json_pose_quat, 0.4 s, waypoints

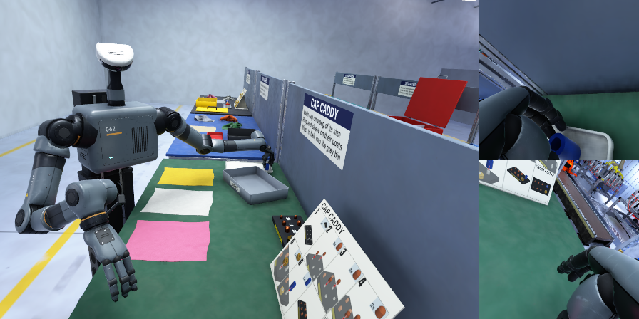R 568 -273 130, 0 0 -100, 100 0 0, 96, tips 17 -13 122, 29 106 123, 6 107 125, -18 107 121. L 170 901 40, -1 1 -100, 0 -100 -1, 39, tips 17 -19 123, 26 -74 124, 6 -75 125, -13 -40 67. Base. Camera 1164 -517 665, -62 71 -33, 74 67 6
{"right": {"position": [0.568, -0.273, 0.130], "rotation": [0.000, 0.707, 0.707, 0.000], "gripper": 0.096, "thumb": [0.017, -0.013, 0.122], "index": [0.029, 0.106, 0.123], "middle": [0.006, 0.107, 0.125], "ring": [-0.018, 0.107, 0.121]}, "left": {"position": [0.170, 0.901, 0.040], "rotation": [0.004, -1.000, 0.000, 0.005], "gripper": 0.039, "thumb": [0.017, -0.019, 0.123], "index": [0.026, -0.074, 0.124], "middle": [0.006, -0.075, 0.125], "ring": [-0.013, -0.040, 0.067]}, "base": [0.000, 0.000, 0.000]}

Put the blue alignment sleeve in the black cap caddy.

{"left": {"position": [0.169, 0.901, 0.038], "gripper": 0.034, "thumb": [0.017, -0.022, 0.123], "index": [0.026, -0.071, 0.124], "middle": [0.006, -0.071, 0.125], "ring": [-0.013, -0.041, 0.066]}}
